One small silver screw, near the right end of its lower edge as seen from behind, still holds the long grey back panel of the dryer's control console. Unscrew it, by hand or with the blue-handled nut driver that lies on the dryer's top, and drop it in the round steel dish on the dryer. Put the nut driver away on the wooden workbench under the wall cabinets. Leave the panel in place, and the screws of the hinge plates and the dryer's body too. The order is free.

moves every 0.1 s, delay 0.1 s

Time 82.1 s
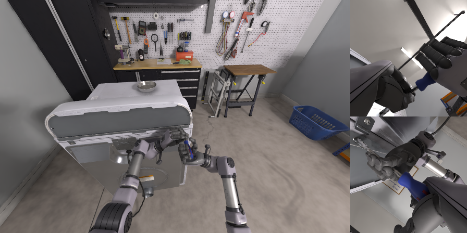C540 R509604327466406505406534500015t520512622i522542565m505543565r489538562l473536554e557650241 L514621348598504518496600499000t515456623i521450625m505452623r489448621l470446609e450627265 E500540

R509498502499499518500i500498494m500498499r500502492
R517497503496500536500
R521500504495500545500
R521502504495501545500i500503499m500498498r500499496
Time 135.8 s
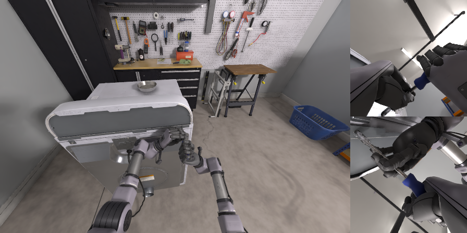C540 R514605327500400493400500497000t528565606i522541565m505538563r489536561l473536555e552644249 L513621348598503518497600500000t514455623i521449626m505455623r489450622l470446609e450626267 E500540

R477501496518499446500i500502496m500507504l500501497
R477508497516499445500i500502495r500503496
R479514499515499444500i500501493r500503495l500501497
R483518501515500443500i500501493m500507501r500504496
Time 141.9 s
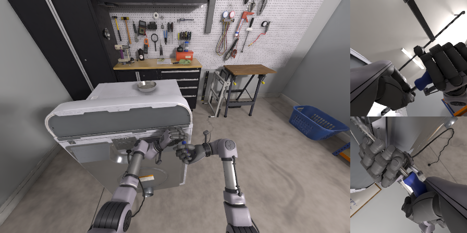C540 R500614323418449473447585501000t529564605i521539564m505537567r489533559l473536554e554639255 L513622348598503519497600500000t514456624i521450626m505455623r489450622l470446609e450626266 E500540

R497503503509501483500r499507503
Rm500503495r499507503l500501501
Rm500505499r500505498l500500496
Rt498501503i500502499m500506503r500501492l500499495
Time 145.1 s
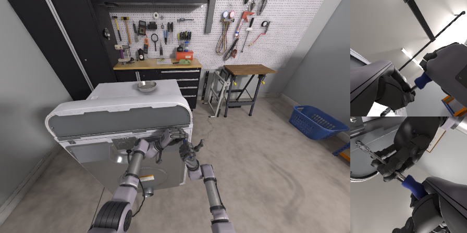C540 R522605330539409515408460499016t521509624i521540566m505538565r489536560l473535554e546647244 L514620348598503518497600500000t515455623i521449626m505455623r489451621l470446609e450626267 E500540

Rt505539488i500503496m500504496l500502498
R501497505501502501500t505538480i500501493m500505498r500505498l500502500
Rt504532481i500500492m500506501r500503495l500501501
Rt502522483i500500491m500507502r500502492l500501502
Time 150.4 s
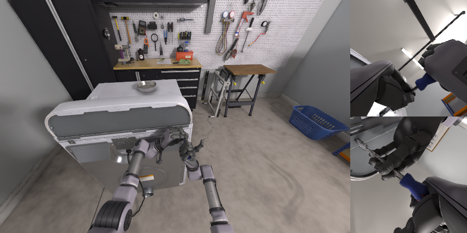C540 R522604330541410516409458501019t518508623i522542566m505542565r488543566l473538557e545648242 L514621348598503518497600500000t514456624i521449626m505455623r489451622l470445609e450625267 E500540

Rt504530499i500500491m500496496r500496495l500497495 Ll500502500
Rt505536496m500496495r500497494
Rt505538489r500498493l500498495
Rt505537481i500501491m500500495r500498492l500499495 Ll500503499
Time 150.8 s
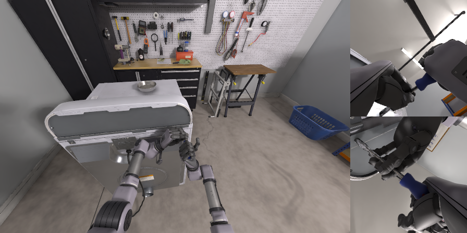C540 R522604330541410516409459501000t522537622i522542565m505538564r489538562l473536554e545648243 L514621348598503518497600500000t514456624i521449626m505455623r489451622l470445609e450625267 E500540

Rt505535477m500502496r500499492 Ll500503499
Rt504531474m500504497r500500491l500501497 Ll500503499
Rt504528474m500504498r500501491l499503498
Rt504526477m500505498l499504500 Ll500502499
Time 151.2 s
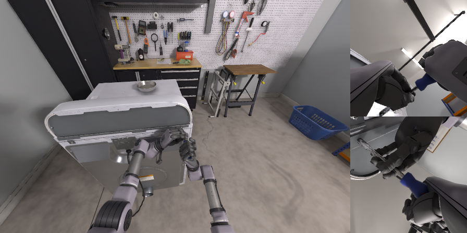C540 R522604330541410516409459503000t526562607i522543564m505540564r489538561l473535553e545648242 L514621348598503519497600500000t514456624i521449626m505455623r489451622l470446609e450625267 E500540

Rt503524479i500500492l499505501
hold
Ll500501500
R498500505505500498500 Ll500501500
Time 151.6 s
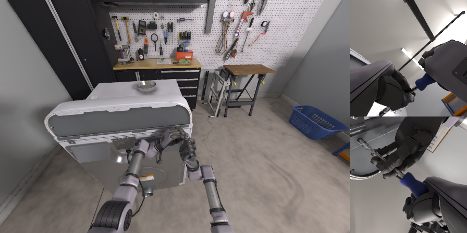C540 R522604330541410516409459503000t526564605i522544565m505543565r489538562l473538555e545648242 L514621348598503518497600500000t514456624i521449626m505455623r489451622l470445609e450625267 E500540

R493497501514502487500 Ll500501500
R488495496524504474500
R482494494527502461500 Ll500502499
R479494495526499453500
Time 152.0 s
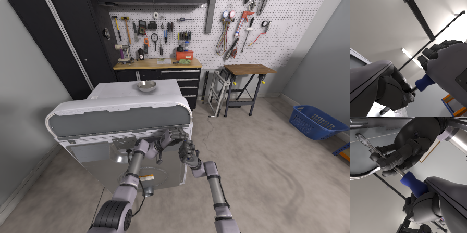C540 R517605327517402501402483500000t526564605i522544564m505543565r489539563l473539556e549646246 L514622348598503518497600500000t514456624i521450626m505455623r489450622l470445609e450625267 E500540

R477497496524498448500i500497499m500495497r500498493l501495497
R477502498521498446500t503522479i500496497m500494495r500500490l501494497 Ll500501500
R478508499519498445500t503523478i500496496r500500489l501494497
R479514500517497444500t503523477i500497495m500498491r500500490l501496497
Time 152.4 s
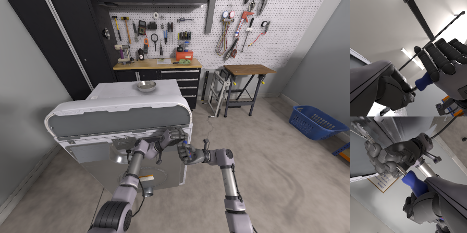C540 R505607324449416482415552498000t527565605i522541565m505537566r489535565l474534555e557644249 L514621348598502518497600500000t514456624i521450626m505455623r489451622l470445609e450626267 E500540

R484518501516498444500t502524476i500499494m500502492l500500497
R488518502515498448500i500501492m500503495l499504499
R492511503511498466500
hold
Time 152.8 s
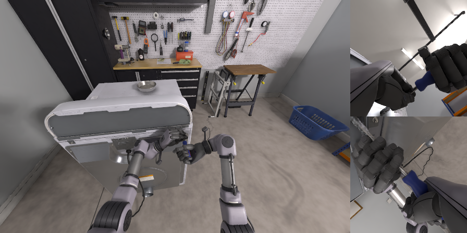C540 R498617323408473473470595505000t526565605i522541565m505533562r489531561l473535551e551638256 L513622348598502518498600500000t514456624i521450626m505455623r489450622l470445609e450626267 E500540

Ri500501497m500508504r500504494l500502505
Ri500501495m500508504r500504494
Rt500511494i500501493m500508504r499506501l500502505
R498498504507498498500t493474515i500501493m500508502r499507503l499503504
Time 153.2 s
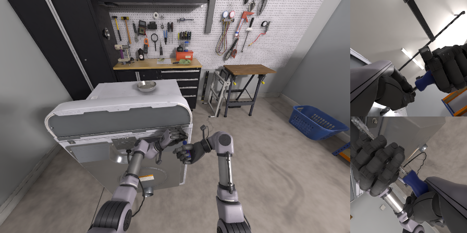C540 R498618322406477473475597505000t526565605i522542565m505538567r489530560l473536555e548636257 L513621348598503518497600500000t514456624i521450626m505455623r489450622l470445609e450625267 E500540

Rt493470516r499507503l499503502
Rt492464514i500501492m500504498r499507503l499503499
Rt493462507i500501492m500501491r499508503l500502496
R499498505t495470502i500502493m500500491r499508503l500501493
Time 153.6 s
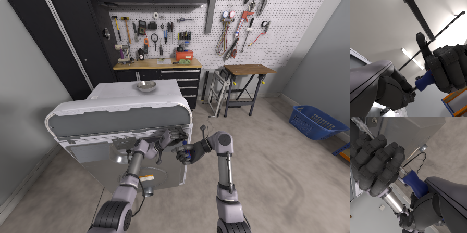C540 R498618322407478472475597505000t518530624i521540564m505542570r489532564l473537557e548636258 L513622348598503518497600500000t514456624i521450626m505455623r489450622l470445609e450625267 E500540

Rt497479500i500502495r499507501l500501493
Rt499492499i500503496r500502495l500502493
Rt500499500i500504498l499502495
hold
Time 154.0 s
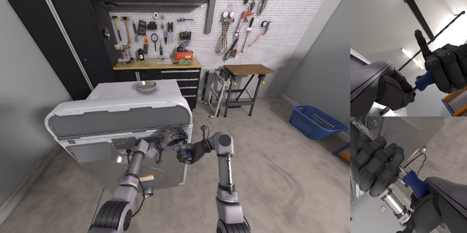C540 R498618323406479474476597506020t514505624i521539564m505540568r489536568l473535551e548637257 L514621348598503518497600500000t514456624i521450626m505455623r489450622l470445609e450625267 E500540

hold
R499492508501505511500
R501486513497513524500
R506482514493513537500
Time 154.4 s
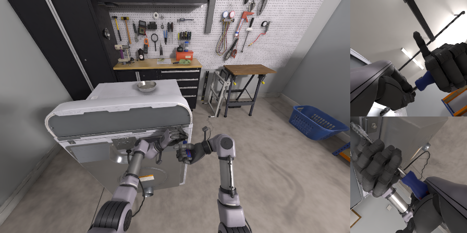C540 R498616324407468483467594506019t514506625i521541565m505541567r489536567l473535549e549639255 L514621348598503518497600500000t514456624i521450626m505455623r489450622l470445609e450626267 E500540

R512479513491509548500 Li498527486
R519481511492504553500r500501497l500499507
R522485510494501555500i500502494r500502497 Ll500501500
R524489510494500556500t500501500i500500492l500499508
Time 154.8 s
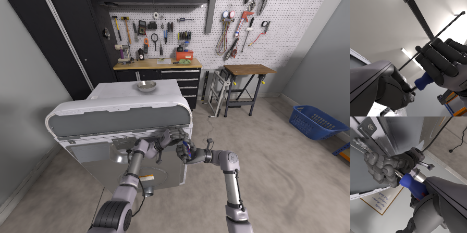C540 R505606327446416502416554501022t514506625i522543567m505542566r489538565l473535551e557647245 L514621348598503518497600500000t514456624i521449626m505455623r489451622l470445609e450625267 E500540

R525493510494500555500i500500492r500502497l500501507 Ll500501500
R527499511494500556500i500500492l500503505 Ll500502500
R525504510494501551500t500499499i500499492r500502498l499504501
R517505508497501533500i500498498l500501495
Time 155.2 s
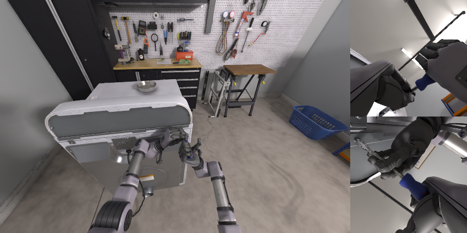C540 R518603330522403513402478500021t514507625i522543566m505543565r489540563l473536559e551649242 L514621348598503518497600500000t514456624i521449626m505455623r489451622l470445609e450625267 E500540

R508504506500501513500t500501499i500497496r500502498 Ll500503499
R504502506t501504500i500497495r500502497l500498495
R502501506501500500500i500497494l500498494 Ll500503499
Rt500501500i500498494m500496499r500495495
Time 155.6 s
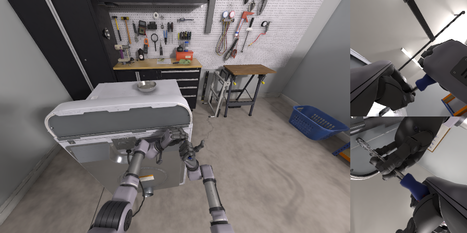C540 R522604330541410515409459502019t515508624i522541565m505543565r488542563l473537558e545648243 L514621348598503518497600500000t514456624i521449626m505455623r489451622l470445609e450625267 E500540

Rt500502500i500500493m500494498r500494496l500500493
Ri500502493m500494497r501493496l500501492
Ri500502494r500496494
Rm500500498r500499492
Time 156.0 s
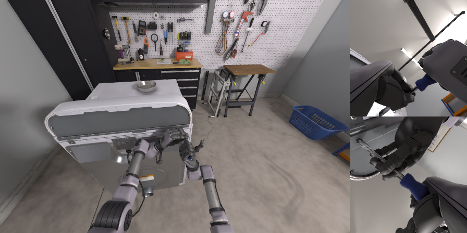C540 R522604330541410516409459502014t515510624i522541564m505537564r489535561l473536557e545648242 L514621348598503518497600500000t514456624i521449626m505455623r489451622l470445609e450625267 E500540

Ri500503495m500504498r500502491
Ri500503496m500506500
hold
hold
hold
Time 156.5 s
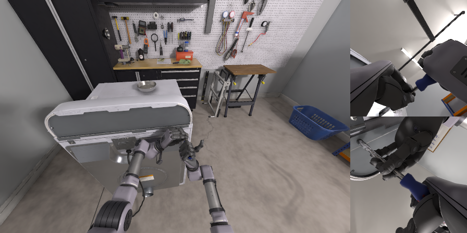C540 R522605330541410517409459503016t515510624i522542565m505541565r489535561l473536557e545648242 L514621348598503518497600500000t514456624i521449626m505455623r489451622l470445609e450625267 E500540

Rt500506501i500501499m500497499r500504498l500501496
Rt501507501i500501498m500495498l500501494
Ri500501497m500494497r500505498l500501493
Ri500501495m500497496r500504496
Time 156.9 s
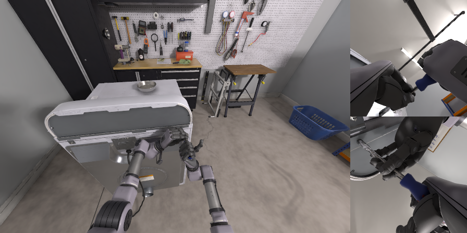C540 R522605330541411517409458503011t516514624i522542565m505538564r489537562l473536557e545648242 L514621348598503518497600500000t514456624i521449626m505455623r489451622l470445609e450625267 E500540

Ri500501494m500500497r500503494
Ri500501493m500504498r500502492l500501492
Rm500505500r500501491
hold
Ri500500499m500501500r500501496l500500496
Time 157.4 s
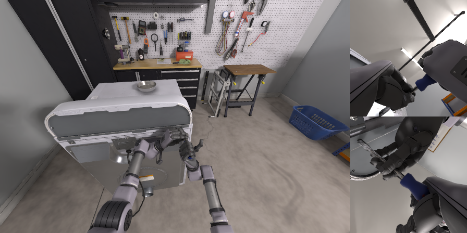C540 R522605330541410517409458503011t516515624i522542565m505540564r489536561l473536557e545648242 L514621348598503518497600500000t514456624i521449626m505455623r489451622l470445609e450625267 E500540

Ri500500498r500503495l500500495
Rm500499499l500501493
Ri500500496m500499498r500502494
Rt499493502i500496503m500497505r500497504l501496502
Rt499495503i500497504m500501510r500501510l500499507
Rt500503503i500498506m500501511r500501510l500501508
Rt501505502i500499507m500501510r500502511l500502509
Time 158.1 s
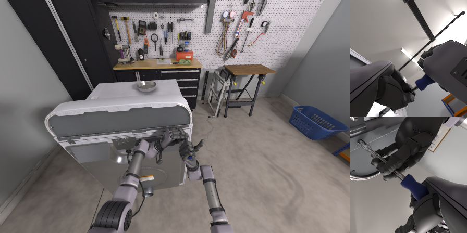C540 R522605331541410516409458502015t515510627i521539569m505539572r489536568l474535562e545648242 L514621348598502518498600500000t514456624i521449626m505455623r489451621l471446609e450625267 E500540

Rt499495499i500498505m500498505r500499506l500503509 Ll500501500
Rt499490499i500497504m500496504r500497503l500499505
Rt498484496i500497503m500496503r500496502l501497502
Rt499490498i500497504m500497504r500496503l501495501 Ll500502499
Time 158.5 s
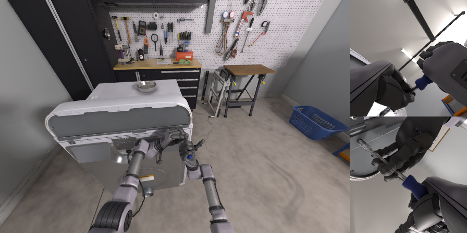C540 R522605331542410515409458501016t515506627i521536576m505537580r489535576l474536571e545647244 L514621348598502518498600500000t515456624i521449626m505455623r489451621l471446609e450626266 E500540

Rt499492498i500497503m500498504r500497504
Rt499494499i500497504m500498505r500498504l501497502
Rt499494499i500498504l500498503 Ll500501500
Rt499495499i500499505l500499504
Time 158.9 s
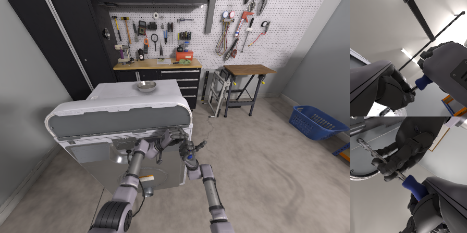C540 R522605331542410514409458501023t513495625i520532581m505534586r490531581l475531573e545647244 L514621348598502518498600500000t515456624i521449626m505455623r489451621l471447609e450626266 E500540

Ri500499505
Ri500499505
R502503502
R503505502
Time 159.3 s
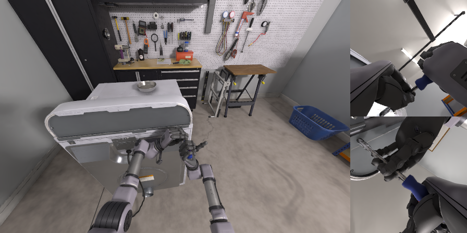C540 R522605331542410514409458501026t512491624i520531587m505533587r490531582l475530577e545647244 L514621348598502518498600500000t515456624i521449626m505455623r489451621l471446609e450626266 E500540

hold
hold
hold
Ri500500494m500497490r500497488l500497490
Ri500499493m500497489
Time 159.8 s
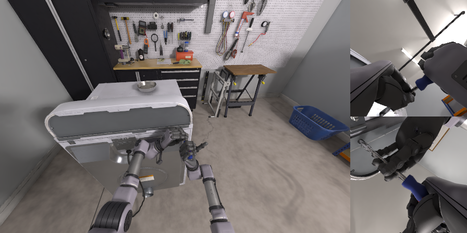C540 R522605330542410514409458501026t512491624i520531588m505533586r490530581l475530576e545647244 L514621348598502518497600500000t515456624i521449626m505455623r489451621l470446609e450626266 E500540

Ri500500494m500499491r500499490l500498491
Ri500501495m500501494r500502494l500501494
Ri500502495m500502495r500503495l500502495
Ri500502495m500503495r500503495l499502496
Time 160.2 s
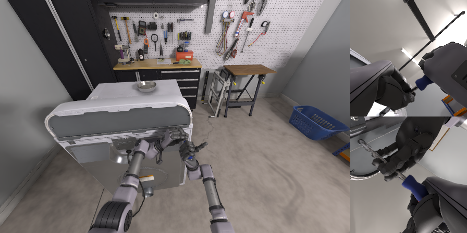C540 R522605330542410514409457501026t512491624i520531579m505532574r490530567l475529564e545647244 L514621348598502518497600500000t515456624i521449626m505455623r489451621l470446609e450626266 E500540

Ri500502496m500503496r500503496l499502496
Ri500502496m500503496r500503496l499503496
Ri500502496m500504496r500503496
Ri500503496m500504496r500503496l499503496
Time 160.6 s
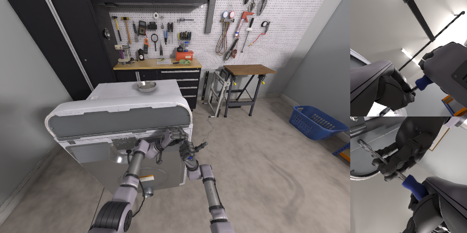C540 R522605330542410514410457501029t512491624i521534573m505536568r489533563l474532560e545647244 L514621348598502518497600500000t514456624i521449626m505455623r489451621l470446609e450626266 E500540

Ri500503496m500504497r500503496
Ri500503496m500504496r500503495l499502495
Rt501508500i500503496
Rt503519501i500503496m500503495r500503494l499502495
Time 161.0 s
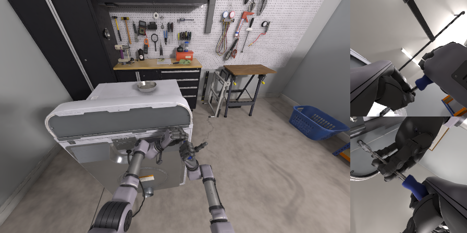C540 R522605331542411515410457500032t512491624i521538567m505539566r489534563l474533558e545647244 L514621348598502518497600500000t514456624i521449626m505455623r489451621l470446609e450626266 E500540

Rt504528502i500503496l499502495
Rt505537501i500503497m500503495r500502494l500502494
Rt506538497i500503497m500503495r500502493
Rt507541487
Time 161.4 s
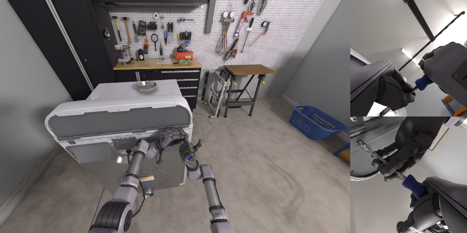C540 R522605330542411515410457500000t517527626i521540566m505539565r489534562l474533558e545647244 L514621348598502518497600500000t514456624i521449626m505455623r489451621l470446609e450626266 E500540

Rt507540479i500503496
Rt506536472m500503495
Rt506531468i500503495r500503494
Rt505527467i500502494r500503495
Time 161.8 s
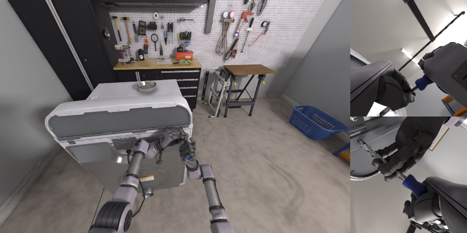C540 R522605330542410515409457501000t524562611i522542565m505539565r489534562l474533557e545647244 L514621348598502518497600500000t514456624i521449626m505455623r489451621l470446609e450626266 E500540

Rt505525469i500501493
hold
hold
R496499497511504485500
R490496493521506471500
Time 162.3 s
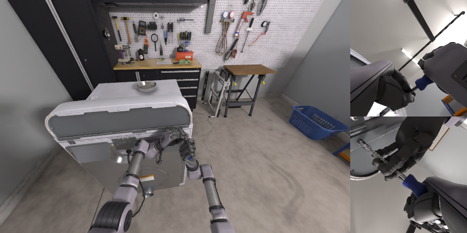C540 R522605330541410513409459501000t525566604i522542565m505539565r489534562l474533557e546647244 L514621348598503518497600500000t514456624i521449626m505455623r489451621l470446609e450626266 E500540

R487495492524504459500
R484496493522502451500i500499498m500502499r500504497l499503497
R482501495519502445500i500498496m500503499
R481505497517503442500m500505498r500504496l499502496
